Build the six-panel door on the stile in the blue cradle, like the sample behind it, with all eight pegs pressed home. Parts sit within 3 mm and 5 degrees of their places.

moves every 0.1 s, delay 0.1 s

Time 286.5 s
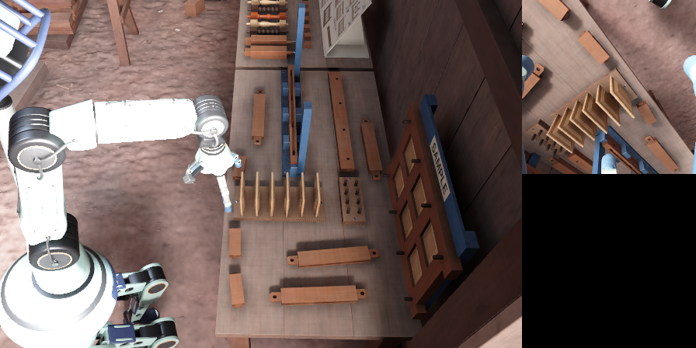C554 R470746423499600500462500593142t500418647i571541647m429541647e388673398

hold
B503502503
B509507511
B517515521
B526523531
B532529539
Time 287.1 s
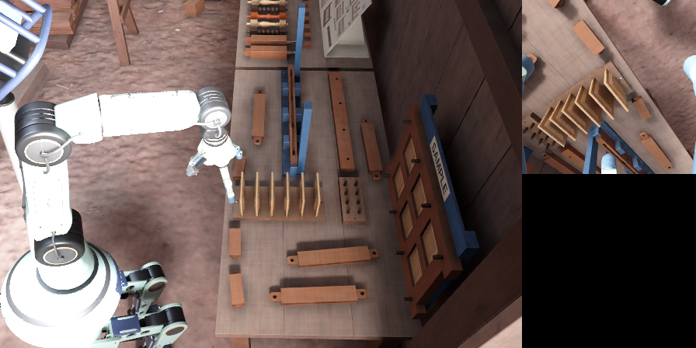C554 R472746433499600500458500591142t500418647i571541647m429541647e390673403

B536532545
B538534548
B538534547
B536532545
B533529541
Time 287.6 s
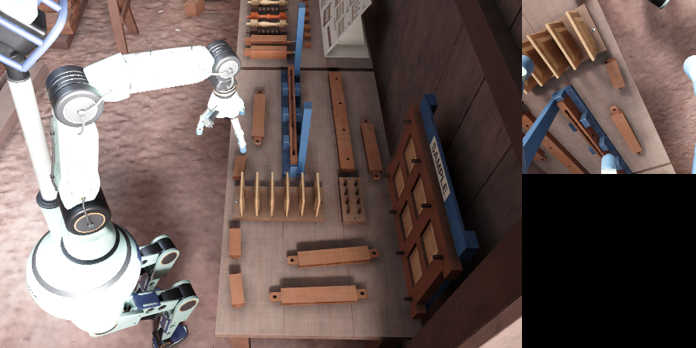C554 R475746474499600500444500583142t500418647i571541647m429541647e399673429

B527523533
B519517524
B510509513
hold
hold
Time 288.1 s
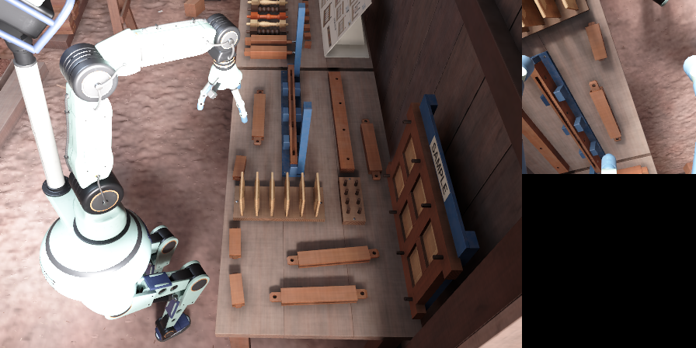C554 R473746497499600499436500577142t500418647i571541647m429541647e402673447

hold
hold
hold
hold
hold
R507504490500502500500t500511500i491495500m509495500
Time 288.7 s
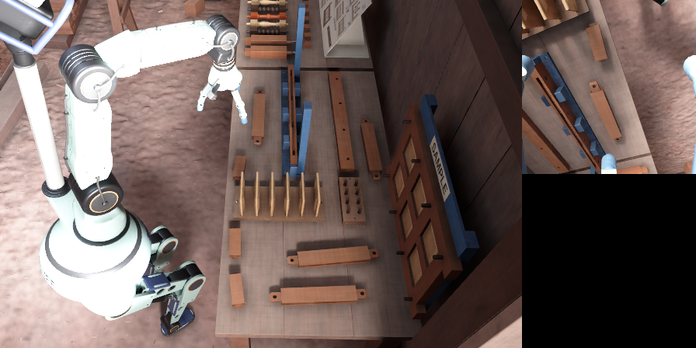C554 R473746496499600500436500577142t500418647i571541647m429541647e402673446

R515509479499504501500t500512500i490494500m510494500
R523514468499505501500t500511500i490495500m510495500
R528516461499506501500t500507499i491495499m509495499
R531517457499507501500t500506500i491495500m509495500
R531517457499508501500t500505500i491494500m509494500
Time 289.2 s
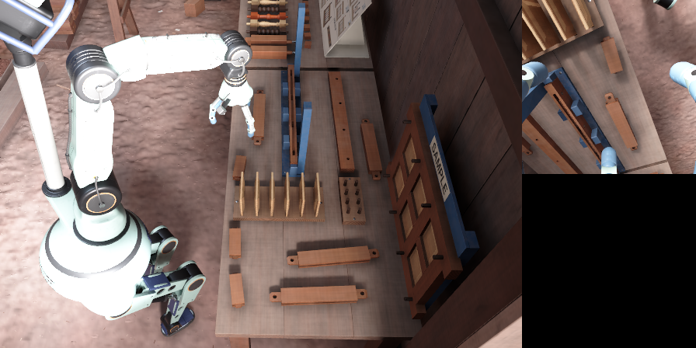C554 R482752483498600499442499581121t500431647i559534647m441534647e406674447

R531518456499508500500t500506500i490494500m510494500
R530518457499507500500t500507500i490494500m510494500
R529518456499507500500t500508500i490494500m510494500
R527519456499507500500t500508500i491495500m509495500
R527520455499507500500t500508500i496498500m504498500
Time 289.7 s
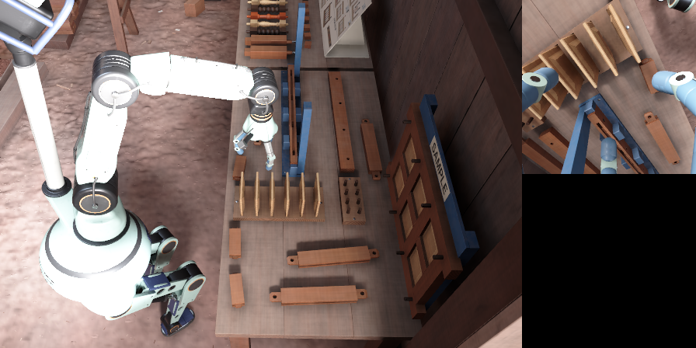C554 R499761459496600499454499589092t500441647i545526647m455526647e418678446

R526520454499507500500t500508500i497498500m503498500
R526520455499507500500t500508500
R525520455499507500500t500501500i493496499m507496499
R525520455499506500500t500511498i481489495m519489495
R526520455499506500500t500504499i495498499m505498499
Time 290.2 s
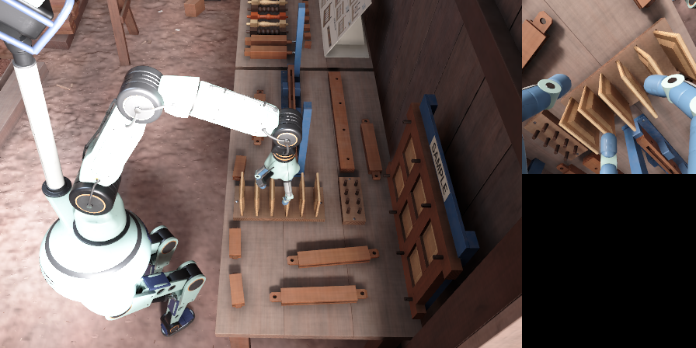C554 R513772435494600499466499594075t500452647i539522647m461522647e433685441

R526519456499507499500t500502500i505503501m495503501
R527519455499507499500
R527518454500507498500
R525518454500507498500
R523518454499507498500
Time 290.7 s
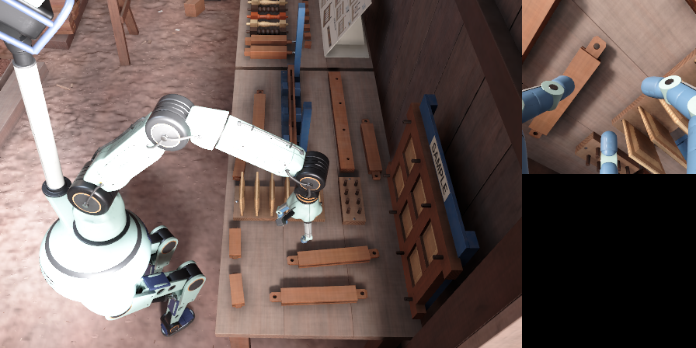C554 R528783410495600500478499598072t500455646i537522647m463522647e449697429

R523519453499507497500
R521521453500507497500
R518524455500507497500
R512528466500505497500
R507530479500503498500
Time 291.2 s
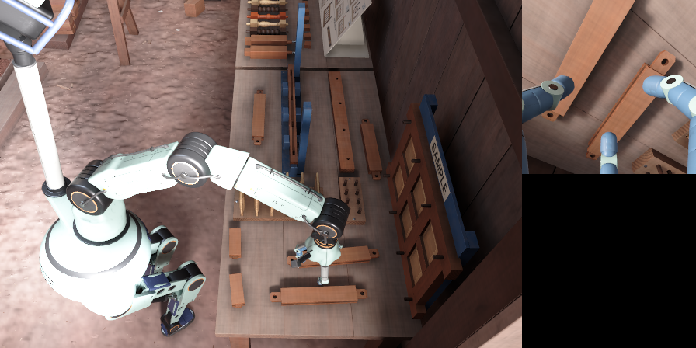C554 R539794385498600500491500600073t500455647i538522647m462522647e461713415

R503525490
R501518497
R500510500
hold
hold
